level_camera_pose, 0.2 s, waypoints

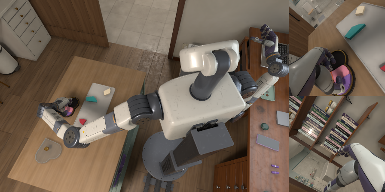R 610 696 723, -69 -9 72, 73 -3 69, 96, tips 15 -12 123, 21 106 124, 4 106 125, -13 107 122, -28 104 102. L -501 1136 472, 1 100 0, -29 1 -96, 23, tips 16 -20 106, 16 -73 108, 6 -44 74, -10 -40 66, -22 -40 59. Base. Camera 1164, 1 90 45, 100 -1 0
R652674431431491572573497569096t500500500i500500500m500500500r500500500l500500500 L375784368501600500471501404023t500500500i500500500m500500500r500500500l500500500 B500500500

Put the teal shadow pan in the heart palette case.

L384781373500600500478500402026t500502500i500497499m500501499r500500499
